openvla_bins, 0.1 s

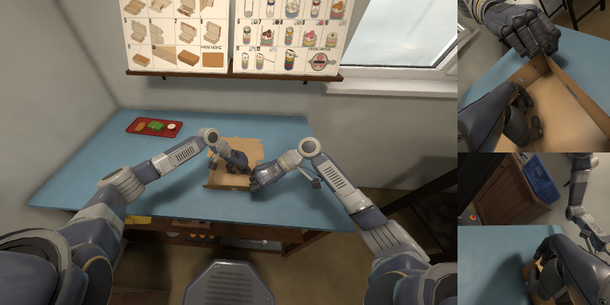R 109 137 595, -30 54 79, -85 22 -48, 10, tips 18 29 106, 17 65 108, 6 43 75, -10 41 66, -21 39 59. L 42 97 689, 2 67 75, -100 -4 6, 10, tips 17 -29 107, 18 -64 108, 6 -43 75, -10 -40 66, -21 -39 60. Base. Head 4 48. Camera 574, 0 -67 -74

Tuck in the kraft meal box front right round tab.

127 127 129 128 122 122 25 128 128 128 128 128 128 128 128 128 128 128 128 128 128 128 128 128 128 128 128 128 34 128 128 128 128 128 128 128 128 128 128 128 128 128 128 128 128 128 128 128 128
